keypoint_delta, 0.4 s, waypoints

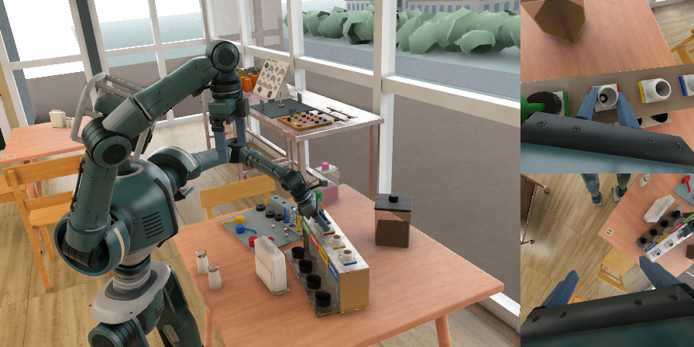R -91 337 976, 0 100 0, 30 0 95, 110. L 168 802 1410, 55 83 -7, -14 0 -99, 34. Base. Camera 1804, -3 38 92, 100 8 0

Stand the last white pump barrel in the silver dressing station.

R500500500 L500502500500501505499501496 B500500500
